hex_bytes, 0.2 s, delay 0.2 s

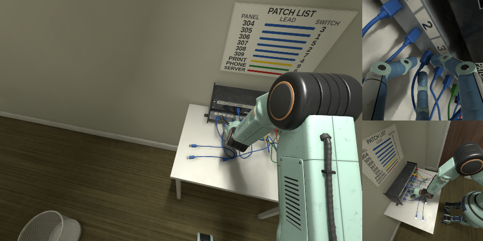R 282 678 504, 25 61 75, 92 -38 0, 25, tips 0 -19 147, 20 12 148, -16 9 147. Base. Camera 758, 0 78 62, 100 0 0

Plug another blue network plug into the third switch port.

800800800800800800F3D8008008008008008008167EF7FB800800800
